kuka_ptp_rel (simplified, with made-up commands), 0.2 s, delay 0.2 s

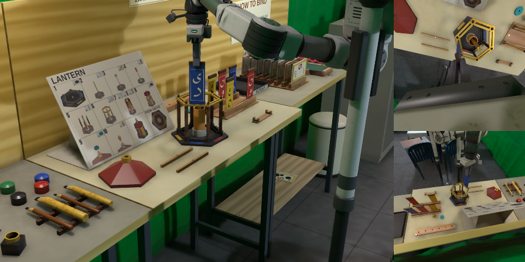R joints -91 102 75 98 -104 -103 120, 614 324 281, -1 0 -100, 76 -65 -1, 7. Torso joints 675. Base. Camera -686 1158 677, 78 -50 -38, -54 -84 0

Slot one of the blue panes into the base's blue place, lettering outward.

PTP_REL {A1 -0.38, A2 -1.40, A3 2.00, A4 1.46, A5 1.54, A6 1.96, A7 -0.34}
GRIP(0.0)
